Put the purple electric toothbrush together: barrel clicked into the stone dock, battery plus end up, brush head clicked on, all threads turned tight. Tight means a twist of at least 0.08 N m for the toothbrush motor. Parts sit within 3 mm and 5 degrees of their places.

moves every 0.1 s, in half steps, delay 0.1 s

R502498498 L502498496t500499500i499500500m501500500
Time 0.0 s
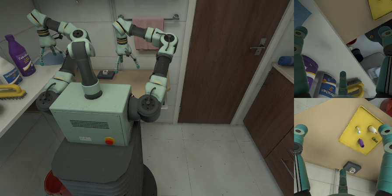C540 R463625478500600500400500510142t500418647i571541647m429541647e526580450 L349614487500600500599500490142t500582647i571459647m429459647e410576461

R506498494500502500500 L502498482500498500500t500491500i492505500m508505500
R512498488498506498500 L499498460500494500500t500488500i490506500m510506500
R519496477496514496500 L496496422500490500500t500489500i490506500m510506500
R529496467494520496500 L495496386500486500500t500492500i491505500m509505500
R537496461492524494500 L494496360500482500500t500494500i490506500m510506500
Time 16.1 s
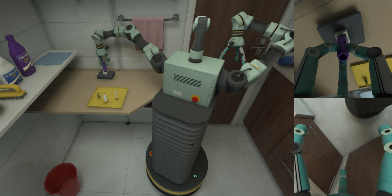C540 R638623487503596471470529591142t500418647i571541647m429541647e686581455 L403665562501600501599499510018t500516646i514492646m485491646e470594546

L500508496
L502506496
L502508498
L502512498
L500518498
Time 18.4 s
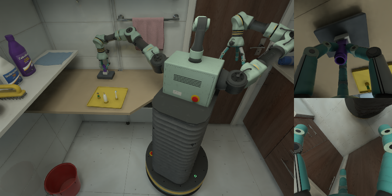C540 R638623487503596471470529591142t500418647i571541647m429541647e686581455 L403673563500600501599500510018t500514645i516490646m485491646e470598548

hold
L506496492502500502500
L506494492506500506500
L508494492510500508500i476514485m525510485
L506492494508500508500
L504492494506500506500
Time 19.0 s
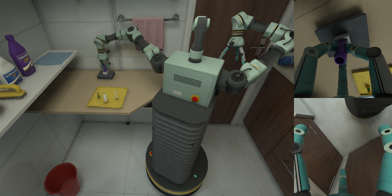C540 R638623487503596471470529591142t500418647i571541647m429541647e686581455 L403673562495600506599504511018t500514645i516490646m486490646e474597550

Li475514484
hold
L502494498
hold
hold
L504496496502500502500
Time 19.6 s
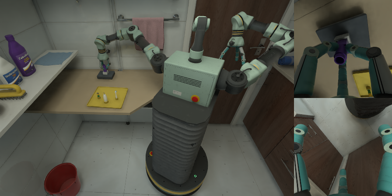C540 R638623487503596471470529591142t500418647i571541647m429541647e686581455 L403673562494600507599505511018t500514645i516491646m486490646e475596550

L504500494504500504500
L504504494t500485492i475512485
L502508496
L502514496
L502518496
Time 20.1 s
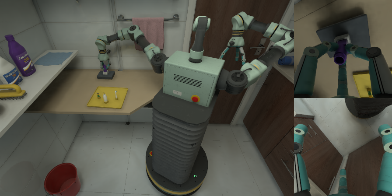C540 R638623487503596471470529591142t500418647i571541647m429541647e686581455 L404673562492599509599507511018t500514645i516490646m486490646e476596551

L502522494
L502524494
Lt500484491i477514486m522515485
hold
hold
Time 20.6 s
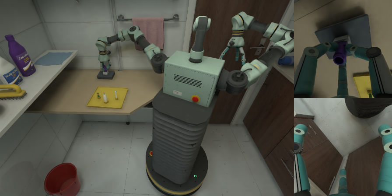C540 R638623487503596471470529591142t500418647i571541647m429541647e685581456 L404675562491599509599508511017t500514645i516490646m485491646e476598551

hold
L502504496
L500498498
L500494498
L500494498500500498500m523513485
hold
L502494498
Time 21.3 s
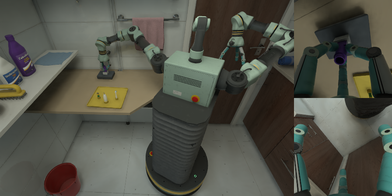C540 R638623487503596471470529591142t500418647i571541647m429541647e686581455 L404675562492599509599507511017t500514645i516491646m485491646e475598551

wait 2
L502496498
Lt500487493i482510490m518510489
Lt500496498i494504497m507503497
Lt500501500i501500500m499500500
Lt500502500i502499500m498499500
L500498498t500503500i503499500m498499500
Lt500504500i503498500m497499500
Lt500507500i504498500m496498499
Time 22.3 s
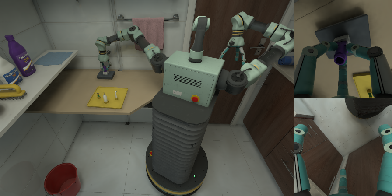C540 R638623487503596471470529591142t500418647i571541647m429541647e686581455 L404675562492599509599507511024t500517645i519489646m482489647e475598551

Lt500506501i502499500m496498500
Lt500505501m498499500
hold
L502494498t500498500i498502500m503502500
L502480498t500495498i495503498m505503498
